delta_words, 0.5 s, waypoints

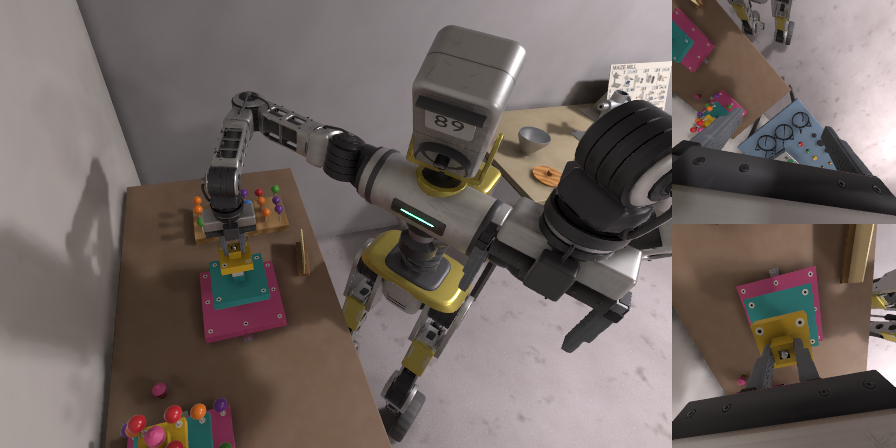R -185 731 617, 0 100 0, 95 0 30, 27. L 235 356 237, 0 100 0, 80 0 -60, 110. Base. Camera 962, 6 71 70, 100 -9 0

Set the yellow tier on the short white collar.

R down 6 tipaway 0 open 19 L right 0
